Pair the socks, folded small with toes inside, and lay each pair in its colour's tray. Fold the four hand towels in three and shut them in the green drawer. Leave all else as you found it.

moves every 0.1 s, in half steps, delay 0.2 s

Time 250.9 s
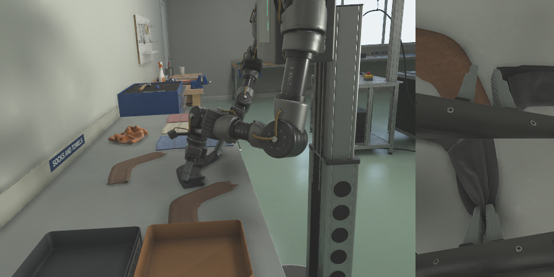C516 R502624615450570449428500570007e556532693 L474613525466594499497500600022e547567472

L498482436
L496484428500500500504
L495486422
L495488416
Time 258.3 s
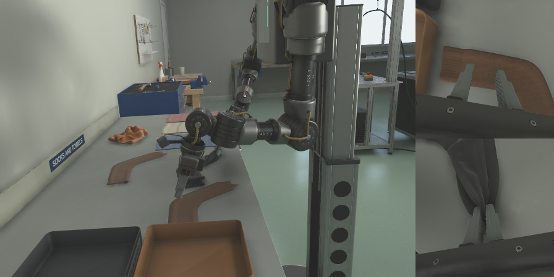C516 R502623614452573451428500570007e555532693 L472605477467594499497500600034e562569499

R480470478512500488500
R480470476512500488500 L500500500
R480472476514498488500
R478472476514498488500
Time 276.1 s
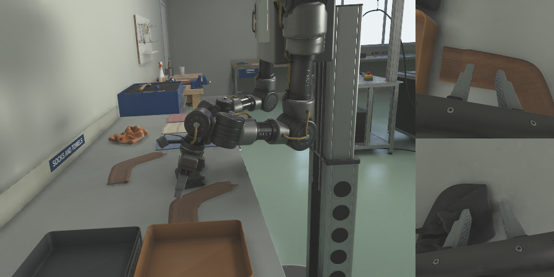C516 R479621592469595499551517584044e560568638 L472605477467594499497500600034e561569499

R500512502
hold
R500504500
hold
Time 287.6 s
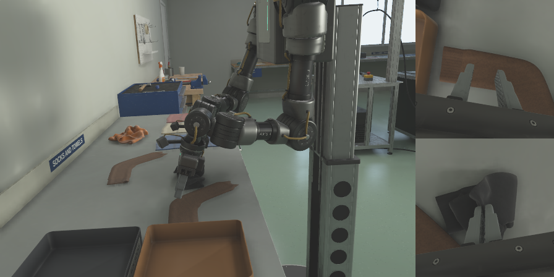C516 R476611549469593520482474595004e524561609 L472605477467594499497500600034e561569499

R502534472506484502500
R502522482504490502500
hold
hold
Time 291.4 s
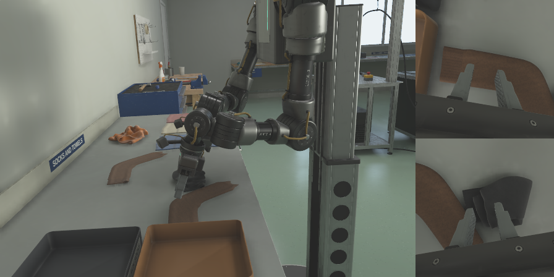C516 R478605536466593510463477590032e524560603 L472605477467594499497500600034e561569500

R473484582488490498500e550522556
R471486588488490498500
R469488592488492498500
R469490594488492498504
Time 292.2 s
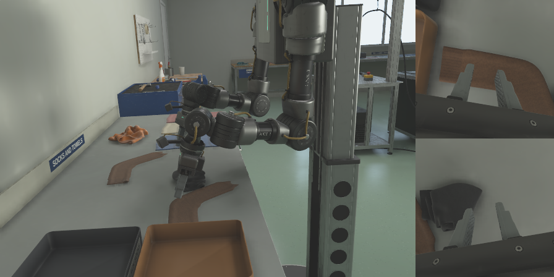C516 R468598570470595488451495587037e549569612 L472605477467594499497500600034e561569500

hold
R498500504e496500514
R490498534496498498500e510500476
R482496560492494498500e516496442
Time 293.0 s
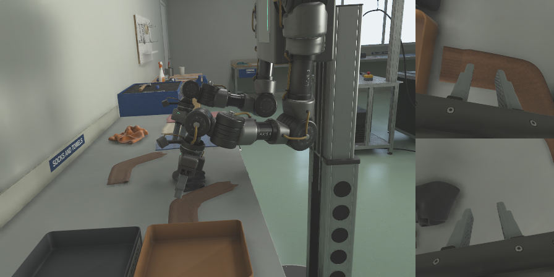C516 R464598584471594481447500585039e553568603 L472605477467594499497500600034e561569499

R494498520500500502503
R486498550500496502500
R486500556498496502500
R492500534e492498494
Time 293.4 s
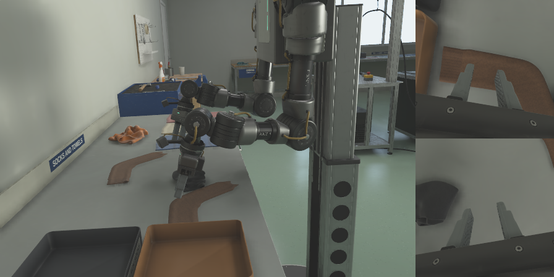C516 R463598584471594481446500584039e553568606 L472605477467594499497500600034e561569499

R498502510e490502518
Re490504528
R498500506502498500500
R490500536500496502500
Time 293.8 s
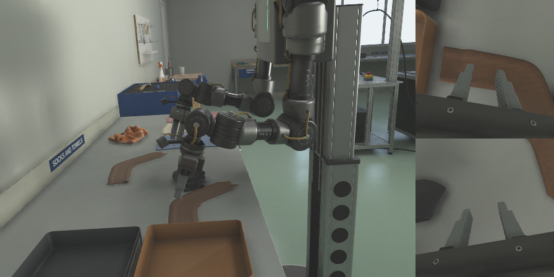C516 R461598593470593480445501583042e551568603 L472605477467594499497500600034e561569499

R484500560498494502500e480494480
R488500548e480496490
R494500522e486500510
R498500508502500500503e492500516
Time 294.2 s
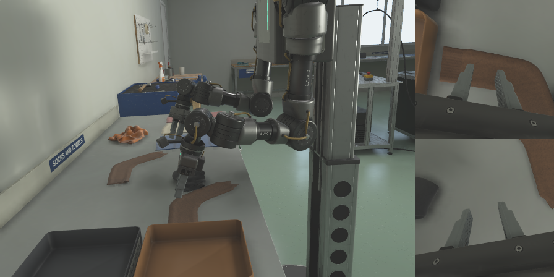C516 R459598599470593479443500582042e549567603 L472605477467594499497500600034e561569500

R494500530500498502500e482498510
R484500564498494502505e468492496
R477504586498492502500e454490494
R473504594498492502500e446488506
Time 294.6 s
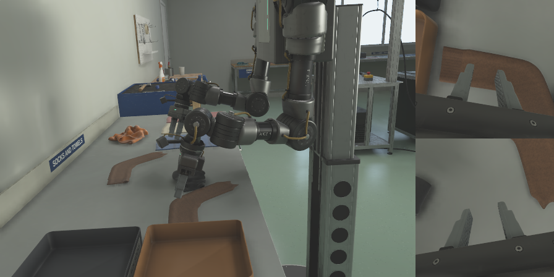C516 R458598604470593478442500581045e546567604 L472605477467594499497500600034e561569499

R475506598498492502500e442486516
R477504600498492504503e440484520
R477506600500492504500
R477508598500492504500
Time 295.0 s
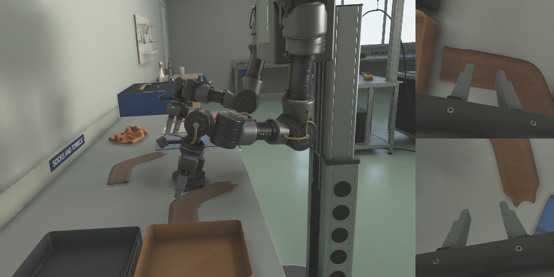C516 R453599622469592474437501578047e535565604 L472605477467594499497500600034e561569500

R484506568
R492504530
hold
R502498498500500500500
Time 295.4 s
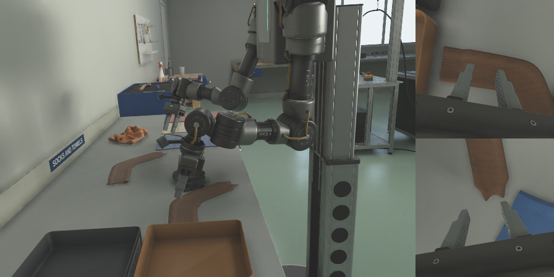C516 R449600639468590471433500574050e523561609 L472605477467594499497500600034e561569500

hold
hold
L506496532500498500503
L512492562500498502507
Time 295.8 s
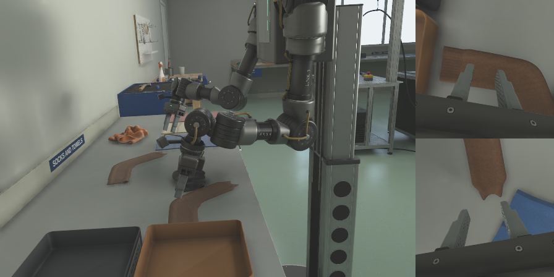C516 R449600641469590471433500574050e523561609 L472605477467594499497500600034e561569499

L515490576500496502500
L515492576500496500503
L513494580502496500500
L511498582502498500503
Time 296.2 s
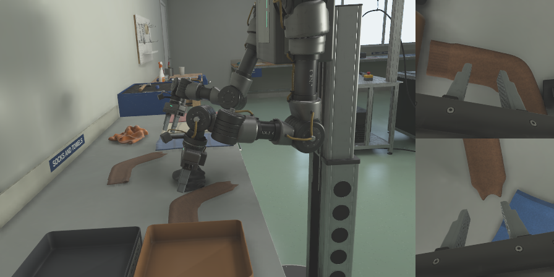C516 R449600641469590471433500574050e523561609 L474604487466594498495501600041e566570492

L507498582502498500500
L507498580502496500503
L505498582502496500500
L503500582502496500500
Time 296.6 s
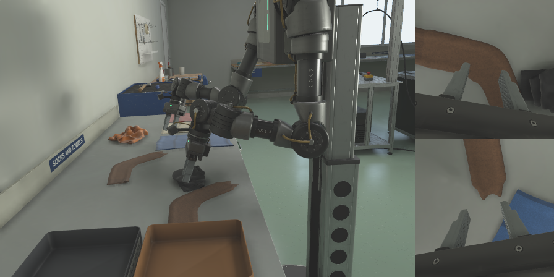C516 R449600641469591471433500574050e523561609 L476603502466594497492501600047e565569479

L501502580
L499502582500498500505
L497504582500496500500
L497506582500496500503
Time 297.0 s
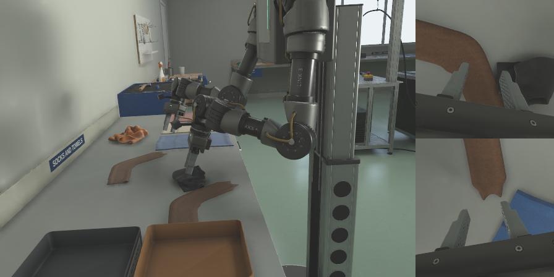C516 R449600641469591471433500574050e523561609 L477603519466594496489500599050e554568475

L499508582502496500500
L499510584
L497512584502498498500
L497512578500498498500
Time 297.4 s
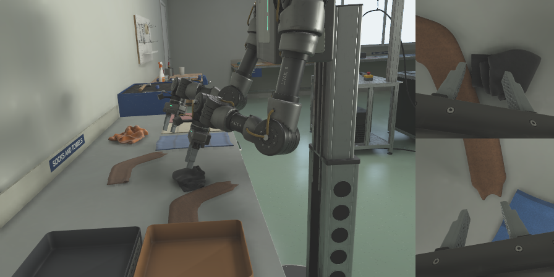C516 R449600641469591471433500574050e523561609 L477604535466594495486500599058e542567479

L500508550500498500500
L500502520502498500503
L500500500502500500500
hold
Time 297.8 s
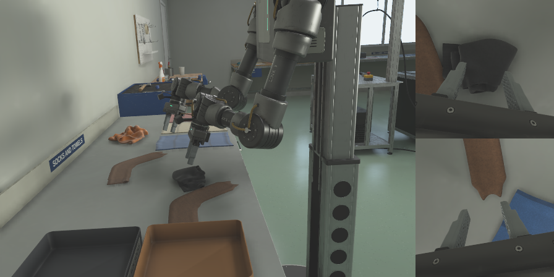C516 R449600641469590471433500574050e523561609 L477607550466594494485501599058e533565487

hold
hold
hold
L500502500
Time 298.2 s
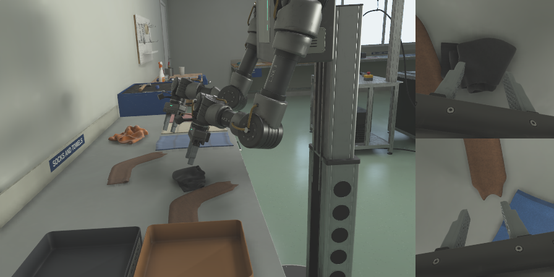C516 R449600641469591471433500574050e523561609 L477607550466594495485500599061e533565487

L500506500
L500510500500500498500
R500500500 L498512500
L498512500
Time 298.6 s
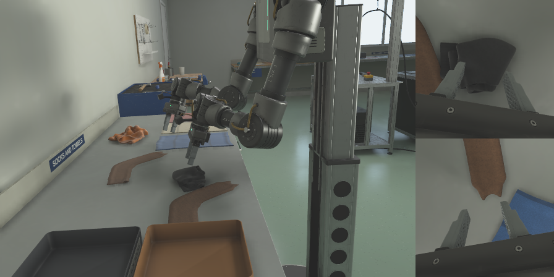C516 R449600641469590471433500574050e523561609 L477607550466594495485500599061e533565487

L498512500
L500512500500500498500
L500512500
L500512500
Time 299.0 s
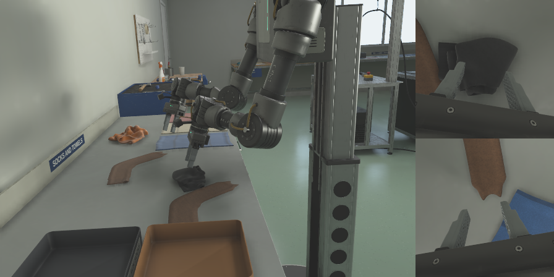C516 R449600641469590471433500574050e523561609 L476609550467594495485500599061e532565487

L500512500500500498500
L500512498
L500512500
L500512500502500498500
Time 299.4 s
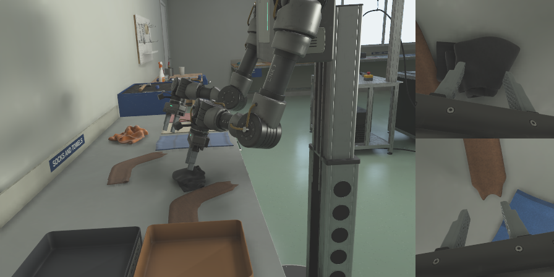C516 R449600641469590471433500574050e523561609 L476612550468595495485500599061e532564487

L500512500
L500512500500500498500
L500512500500500498500
L500512500
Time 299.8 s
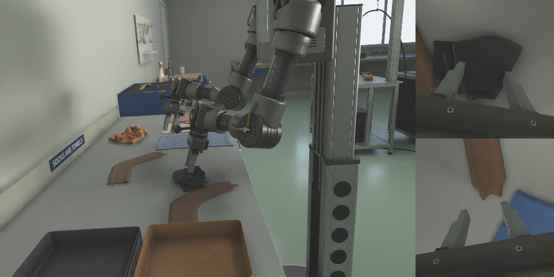C516 R449600641469590471433500574050e523561609 L476615550470595496485500599061e532565487

L500512500500500498500
L500512500500500498500
L500512500
L500512500500500498500
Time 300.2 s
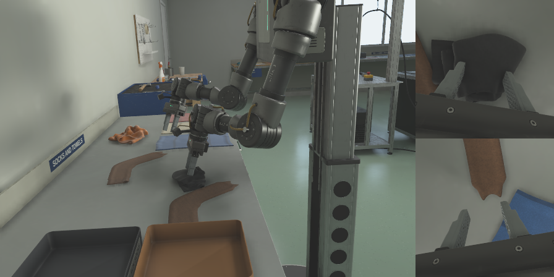C516 R449600641469590471433500574050e523561609 L476617550471596495485500599061e532565488

L500512500500500498500
L500512500500500496500
L502512500
L502512500502500496500
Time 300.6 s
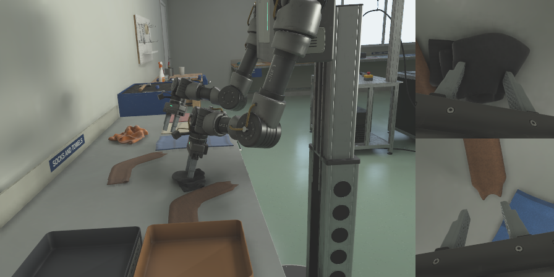C516 R449600641469590471433500574050e523561609 L476619550472596495485500599061e532564488

L500508498
hold
hold
hold
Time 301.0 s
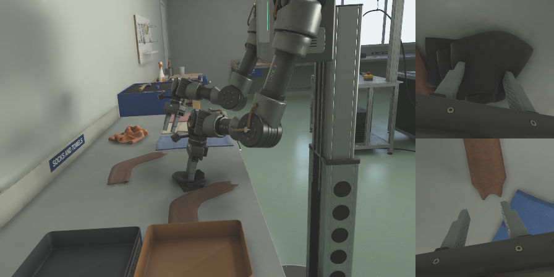C516 R449600641469590471433500574050e523561609 L476622550475597496485500599061e533565489

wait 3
L500504498
hold
hold
L498502500
L498504500
hold
hold
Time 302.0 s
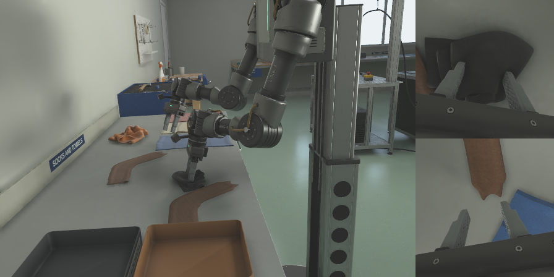C516 R449600641469590471433500574050e523561609 L476622550475597497485499599061e533565489

hold
L500504498498500500490
L500504498498500500490
L498504498500500500490
L498504498500500500497
hold
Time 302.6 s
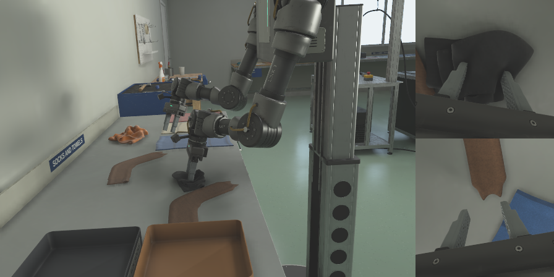C516 R449600641469590471433500574050e523561609 L476622550474597496485500599051e533565489

hold
hold
L500504498
L500504498498500500490
L500506498498500500490
